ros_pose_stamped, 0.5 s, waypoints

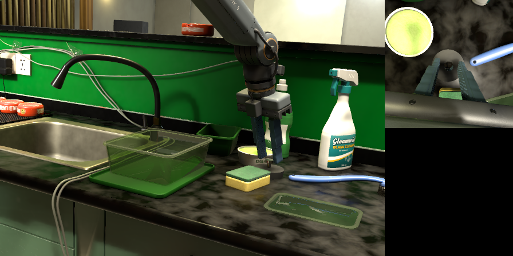R 770 318 901, 28 12 -95, 40 -92 1, 38. Camera 258 -625 1180, 30 93 -20, 95 -30 6
pose: {position: {x: 0.7703, y: 0.3184, z: 0.9015}, orientation: {x: -0.967, y: -0.202, z: -0.152, w: 0.029}}
gripper: {position: 0.0383}

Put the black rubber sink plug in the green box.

pose: {position: {x: 0.7711, y: 0.3186, z: 0.8883}, orientation: {x: -0.967, y: -0.202, z: -0.153, w: 0.029}}
